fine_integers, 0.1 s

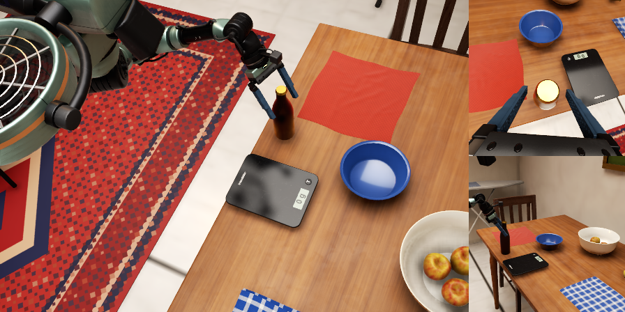R 369 244 895, 52 -18 -84, -33 -95 0, 80. Camera 735 -452 1957, -34 40 -85, 89 44 -14
36936,24379,89508,28835,-4810,8548,7991

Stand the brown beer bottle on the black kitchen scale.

36937,24378,88509,28844,-4802,8531,7991
